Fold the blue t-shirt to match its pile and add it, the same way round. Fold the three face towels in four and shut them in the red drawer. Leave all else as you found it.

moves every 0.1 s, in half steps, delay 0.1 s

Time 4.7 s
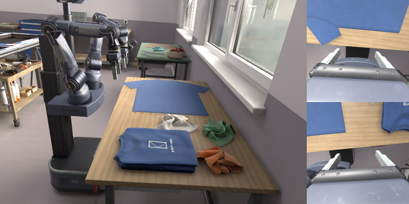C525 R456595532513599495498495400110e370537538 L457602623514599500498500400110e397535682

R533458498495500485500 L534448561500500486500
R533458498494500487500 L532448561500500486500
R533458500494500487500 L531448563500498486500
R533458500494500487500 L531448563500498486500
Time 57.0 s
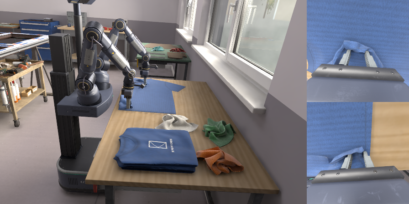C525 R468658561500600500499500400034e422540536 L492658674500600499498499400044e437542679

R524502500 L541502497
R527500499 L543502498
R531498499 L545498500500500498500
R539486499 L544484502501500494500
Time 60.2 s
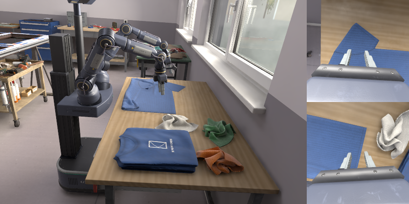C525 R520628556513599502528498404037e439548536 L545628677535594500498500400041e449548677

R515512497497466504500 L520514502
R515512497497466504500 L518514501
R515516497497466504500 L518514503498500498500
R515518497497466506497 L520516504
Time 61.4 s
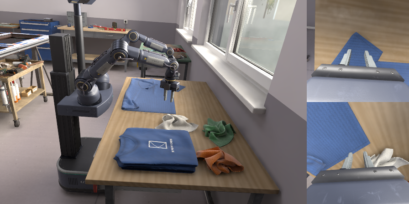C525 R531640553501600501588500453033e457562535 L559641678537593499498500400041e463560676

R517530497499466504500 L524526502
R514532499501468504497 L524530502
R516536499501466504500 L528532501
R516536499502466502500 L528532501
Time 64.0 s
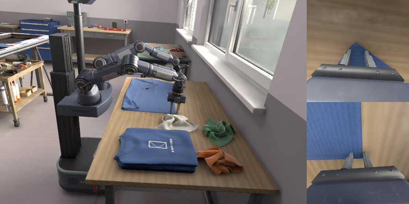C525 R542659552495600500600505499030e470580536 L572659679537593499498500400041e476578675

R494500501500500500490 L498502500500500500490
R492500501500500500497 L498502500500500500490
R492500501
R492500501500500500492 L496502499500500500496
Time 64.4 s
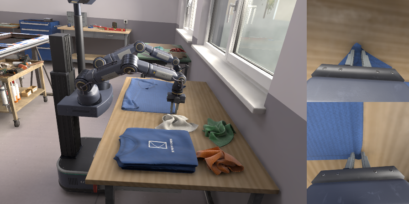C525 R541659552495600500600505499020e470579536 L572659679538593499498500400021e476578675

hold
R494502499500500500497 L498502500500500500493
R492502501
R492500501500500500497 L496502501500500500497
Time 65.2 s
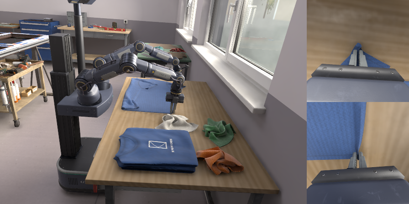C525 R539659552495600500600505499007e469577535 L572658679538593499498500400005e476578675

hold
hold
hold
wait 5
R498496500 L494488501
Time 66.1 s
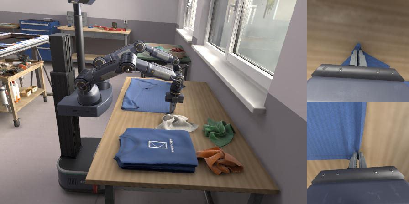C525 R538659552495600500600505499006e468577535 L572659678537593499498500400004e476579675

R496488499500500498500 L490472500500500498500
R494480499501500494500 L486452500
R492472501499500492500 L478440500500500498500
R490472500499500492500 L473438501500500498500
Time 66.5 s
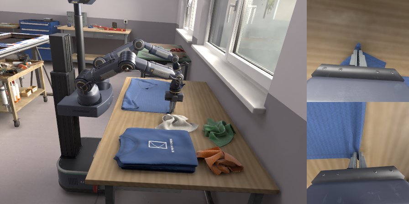C525 R538657552498600500600502499006e467575534 L570652678538592499498500400004e473574675

R488474500501500494500 L471442501500500498500
R486476500501500494500 L470446499500500498500
R486478500499500492500 L467450500500500498500
R484476499500502490500 L465452500499500496500
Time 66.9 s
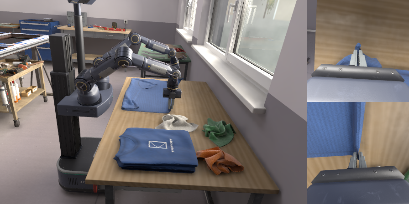C525 R535651552504600500600496499006e461568532 L563638679540592500498500400004e464562676

R482476501500500490500 L461456501499500496500
R480478500500500490500 L455458500501500496500
R478478500500500488500 L451458499501500496500
R474480499500500488500 L447462501499500494500
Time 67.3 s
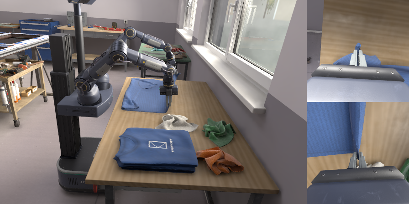C525 R532647552511599500599489498006e455563531 L556630679543590499498500400004e457554677

R471480501500500488500 L445464502499500494500
R469484501500500488500 L443470502499500496500
R470486499500500488500 L441478500501500496500
R468492498500500488500e462478487 L441488500501500494500
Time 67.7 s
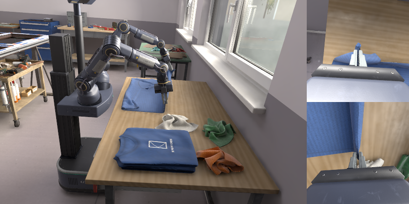C525 R526643552520598500598480498006e447556529 L544623679547588499498500400004e444545680

R470496499500500486500 L443498500499500494500
R470500499500500486500 L441506502499500492500
R467502500500500486500 L441512502499500492500
R467504500500500486500 L441516500499500494500
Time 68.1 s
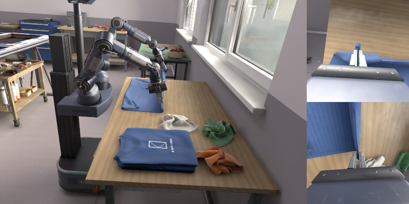C525 R519643552531595500595469498006e438550527 L531623680552585499498500400004e431540682

R468506498499500486500 L441520502501500494500
R472508499499500486500 L445522502501500492500
R476508500500500486500 L449524501499500492500
R478510498500500486500 L453532500499500492500
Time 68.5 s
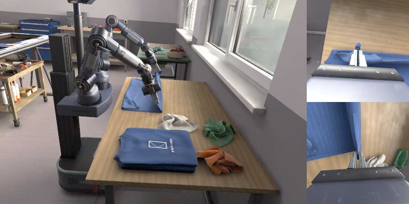C525 R513645552541591499591459499006e430546528 L519628680557582499498500400004e421537685

R478514500500500488500 L455538500499500492500
R482518501500500490500 L459544501499500494500
R484520499500500490500 L464550500499500494500
R486520500500500488490 L467550500499500492500
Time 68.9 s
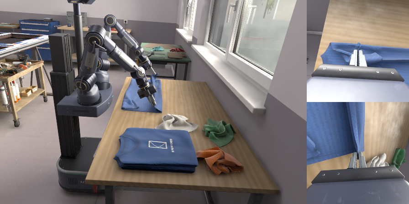C525 R509648552549587499587451499006e427544530 L510637680562579499498500400004e418536685

R486520500500500490500 L471550501501500492500
R486524501499500492500 L476552500501500494500
R488524500499500492500 L480552500501500496500
R492520501 L486546501499500496500
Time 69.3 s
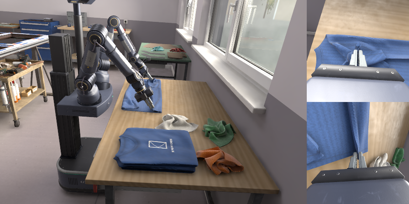C525 R506653552555584499584445499005e428543533 L505649680565576499498500400004e425537678

R494514499501502496500 L490532500
R498506500 L494516499500500498500
R498502500500500498500 L496504499
hold
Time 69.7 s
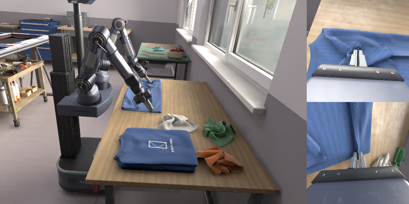C525 R506656552557582499582443498004e431545532 L503655680567574499498500400004e434539674

hold
R494498501 L498500500500500502510
R490498500500500500510 L498498500500500502517
R488498500500500500505 L498498502500500502500
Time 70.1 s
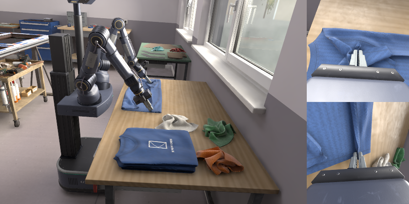C525 R505656552557582499582443499004e430545532 L503655680566575499498500400004e434539674

R488496500500500500518 L498498500499500504538
R486496500499500504500 L498496498501500506500
R486496500499500508500 L501492496500500510510
R484496501501500508500 L505486495499500518500
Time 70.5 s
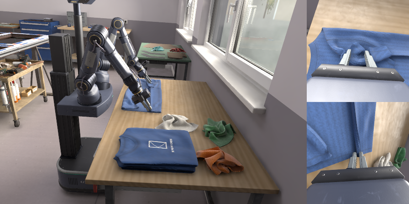C525 R502656552555583499583445499012e429544532 L503654680564577499498500400043e432539675

R479496502500500510504 L509478494499500526500
R476496500500500510500 L515472495501500529500
R476496500500500510500e483494505 L521470494501498529500
R474494499502506513500 L524482490501500531500
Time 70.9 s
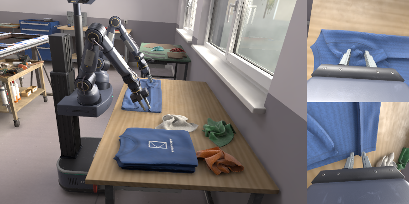C525 R498655552549587499587451498024e426542534 L506650679548588499499500400043e427539684

R473488501506512513500 L524496488501502531500
R472482499507516516500 L526502488499500530500
R476478500509518518503 L524504488499500528500
R479474502509522518500 L516506491500500524500
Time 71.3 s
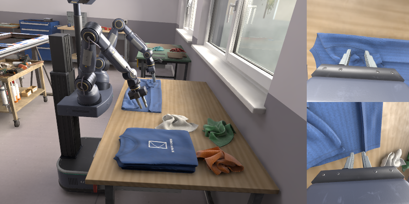C525 R492651552538593499592462486024e419541533 L513649676524597499498500400043e437544686

R483474503509524516505 L505508493500500520500
R485472503508524514500 L499510496500500514500
R489470504508524514500 L496514497500500510500
R491468504508526514500 L494518499500500510500
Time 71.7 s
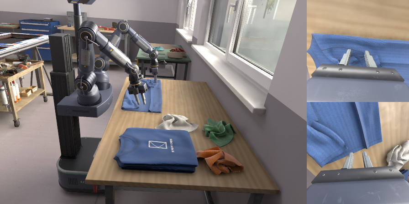C525 R489646553529596499591472470029e416540533 L514651675513599499498500400043e443546684

R491470504506524513500 L496518501500500510500
R493480503504514509500 L498510502
hold
L498500500500500500500
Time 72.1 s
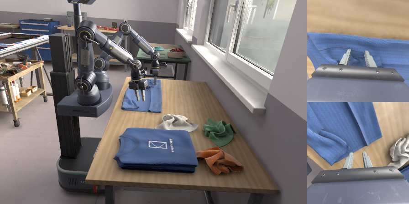C525 R488641554521598500588481456029e414539533 L513654675507600500498500400043e447548684

hold
R500498500500502500500 L498498500
R498494502500506502500 L490498500500500502500
R494490501502512502500 L482500499
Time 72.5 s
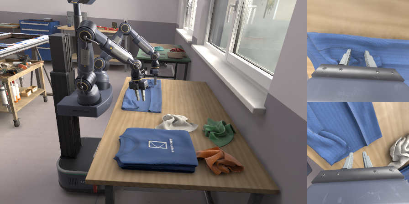C525 R488641554521598500587482455029e415540533 L513654675507600500498500400043e447548684

R491484503503520505500 L472502499501500504500
R489478504505526507500 L462502499501500508500
R489476506505526507500 L458502499501500508500
R489476506505528507500 L456502498499500506500
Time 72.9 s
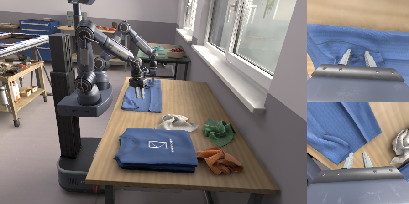C525 R487637554516599500580486441029e413539534 L506655674502600500498500400043e445547684

R488474508505526507500 L456502498499500504500
R488474508503524505500 L456502498
R488474510503524505500 L452502497
R488474512503524505500 L450502497
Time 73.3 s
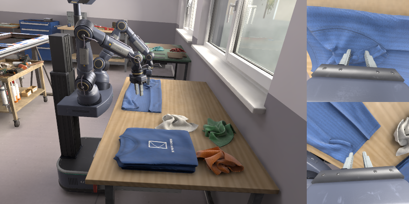C525 R485632556512599500567491426029e411539534 L497655674500600500498500400043e440545685

R487474514504526503500 L452502497
R487476514502528502500 L452502497
R487476518502528502500 L452502497
R487476518504528503500 L451502499
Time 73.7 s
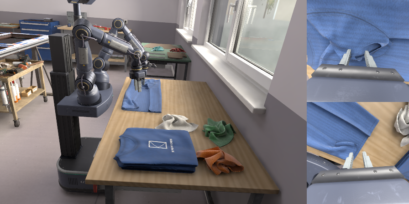C525 R482627559510600499551494414029e409538535 L486656674500600500498500400043e433542686

R487478518504528501500 L449500499
R489478518502528500500 L449494499
R488476520502528500500 L461480503
R488474524502528500500 L472466507
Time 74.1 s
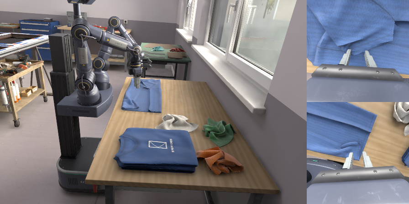C525 R480622563509600500532497405029e407538535 L476655674500600500498500400043e426540688

R485476526502526500500 L482442511
R485476528504526499504 L487422514
R486478524502520498500 L493416517501500496500
R488478522502514498507 L497420518499500492500
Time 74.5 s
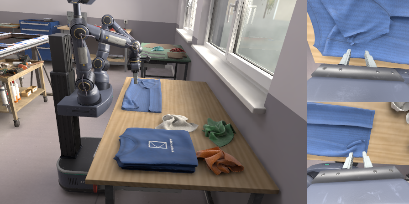C525 R477617569509600500512499401030e404537535 L473642677501600500498500400043e413537691

R488478522501510496500 L502422521500500490500
R488478522501510494503 L508420524500500490500
R488478520501510496500 L513418527500500490500
R489482516503510496500 L517424527502500490500
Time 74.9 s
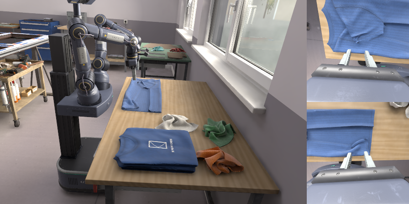C525 R475612574512599500504499400039e402537535 L474624681508600499498499400043e398538694

R492484513503508496500 L518436526501500492500
R494488509500506498500 L513452519501500494500
L506474509
hold
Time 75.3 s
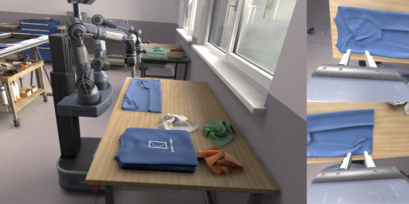C525 R474609576514599500498500400039e401537535 L478612686514599500499500400043e393539695

hold
hold
R498496500 L498496500
R498486500e498486500 L498486500e500486502
R498470500e498468500 L498470500e500470502
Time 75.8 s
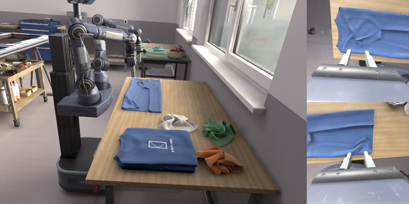C525 R474609576514599500498500400039e401537535 L478611686514599500498500400043e393539695

R498458500e498458500 L498458500e500460502
R498448500e498458500 L498448500e498458502
R498450500e498460500 L498450500e498460500
R498456500e498460500 L498456500e500460500
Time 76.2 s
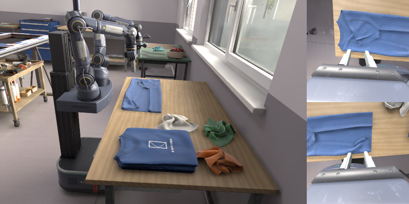C525 R474599576514599500498500400039e401530535 L478601686514599500498500400043e393531695

R498462500e500462498 L498462500e500462500
R498460500e500460498 L498460500e500460500
R498458498e500460500 L498458500e500458500
R498458500e498458500 L498456500e500458500
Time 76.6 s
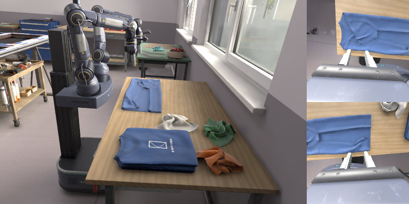C525 R474590576514599500498500400039e400521535 L478593686514599500499500400043e393523695

R498460500e500458500 L498460500e500458500
R498460500e500458500 L498460500e500458500
R498464500e500458500 L498464500e502458500
R498476500e502464500 L498476500e502464500
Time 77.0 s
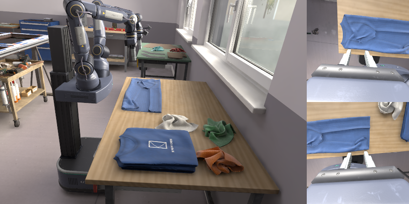C525 R474581576514599500498500400039e400512535 L478584686514599500499500400043e393513695

hold
hold
hold
hold
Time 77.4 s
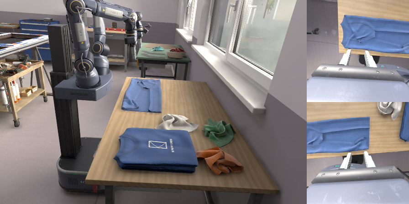C525 R474580576514599500498500400039e401507535 L478582686514599500499500400043e393509695

hold
B500500501
B500502508
B500505520
B501509533
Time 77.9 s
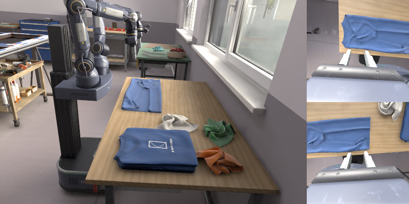C525 R474579578514599500500500400039e401507535 L477582688514599501500500400043e392509696

B501512545
B500514555
L498498500 B500517564
B500518569
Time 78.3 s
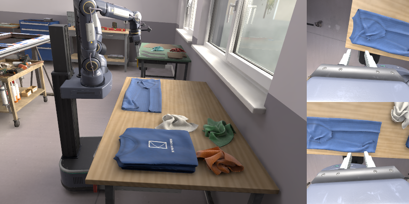C525 R479579597514599502515500401039e412507543 L465582706514599502515500401043e382509701

B500519573
B500519574
B501519575
B501518569
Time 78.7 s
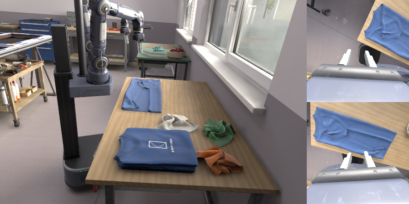C525 R480579627513599505536500407039e426507558 L442582730513599505536500407043e363509706

B500516562
B500514553
B500511544
B500508531
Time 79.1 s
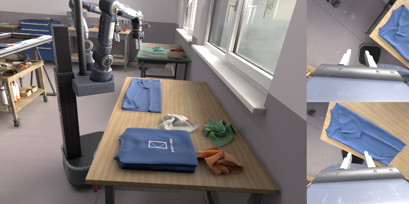C525 R476579650512599507552500415039e436507575 L421582745512599507552500415043e346509707

L501498496500500500500 B500505519
hold
hold
hold
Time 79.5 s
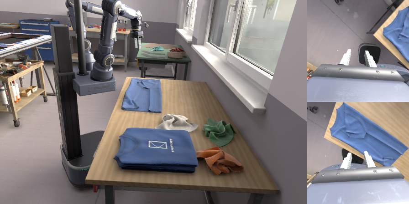C525 R474579656512599507556500417039e439507580 L414582748512599508556500417043e340509707

hold
hold
R512506510500506500500 L518506489
R526516525500512502500 L540512479500502502500
R544526540499518504500 L565522467497506504500
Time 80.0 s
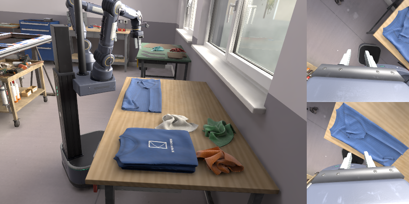C525 R475580657512599507555500416039e440507581 L416582747512599508556500417043e341509707

R554534552499524504503 L580530461497506504500
R555540555499526506500 L582534460497506504500
R553542554499526506500 L581538458497506504500
R550544552499526504500 L574540458497506504500
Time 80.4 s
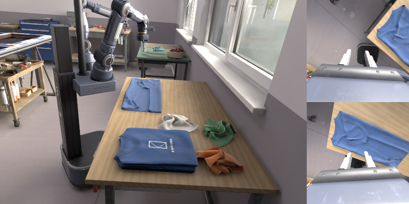C525 R486587667509600504540501409039e452508595 L432588740508599506553500415043e356507712

R546546551500526502500 L568542461497506504500
R542546548499524504500 L561544464497506504500
R543548546501524504500 L557546465497506504500
R541550546501526504500 L551548466497506504500
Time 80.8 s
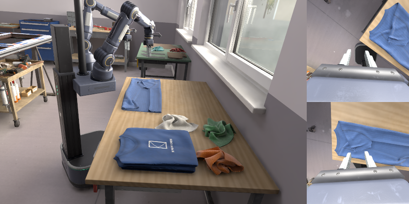C525 R497597679506600502522500402042e463514610 L448598731505600503549501413043e374508715

R537554545499526504500 L545550465497506504500
R535556545499526504500 L536552468497506504500
R531554542499526504500 L530552471498506502500
R529556542499524504500 L522554469498506502500
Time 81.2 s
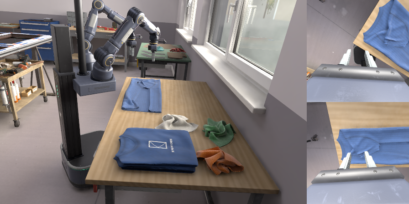C525 R506609689502600500502500400042e471522623 L458609724501600501545501411043e389512716

R527558541500524502500 L515556472498506502500
R526560537500522500500 L511560473500506502500
R524564537502520498500 L510564475500504500500
R522568536502520498500 L510566477500504498500
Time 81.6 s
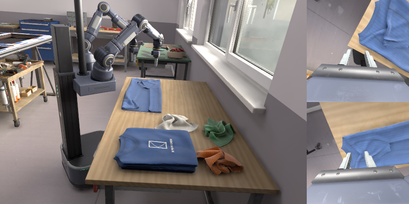C525 R513622698500600499484499401042e477532635 L462622718499600500541500409043e400516716

R520572536500520500500 L508572479500504498500
R518576536500520500500 L505576481500506500500
R517572531502518498500 L505572485
R512562524502516498500 L502562488500504500500
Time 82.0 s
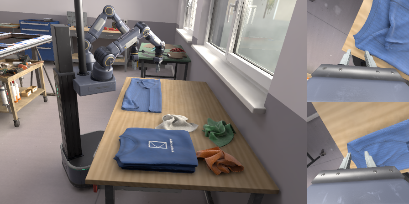C525 R518640707499600499468499405042e481548648 L464640713499600500537500407043e413524715

R507544518500512498500 L499544492
R501522508 L499522496
hold
hold
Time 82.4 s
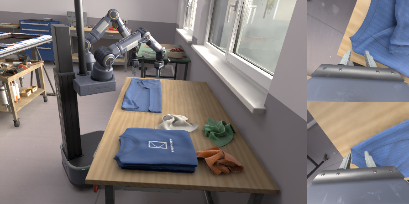C525 R520649710500600499461500408042e482553651 L464648712499600500536500407043e417527715

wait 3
R498498500
hold
R498498500
hold
hold
R498510502498500500500 L498512500498500500500
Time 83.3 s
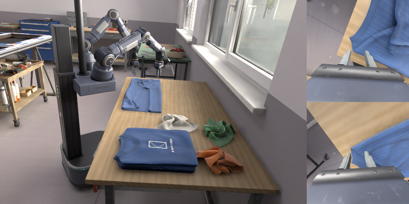C525 R520648710500600500461500408042e482553651 L465648712500600500536500407043e417527715

R499524506496500499500 L498526502496500501500
R498534510494500499500 L498536502494500501500
R499536508492500497500 L498536502493500503500
R497532504 L498532500496500501500
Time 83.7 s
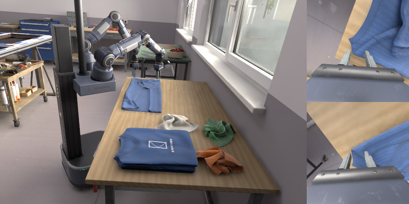C525 R520654712501600496461497408042e481558654 L464654713499600496536497407043e420531718

R498526500 L498526500498500500500
R500516498 L498516500
R498508498 L498508500
hold
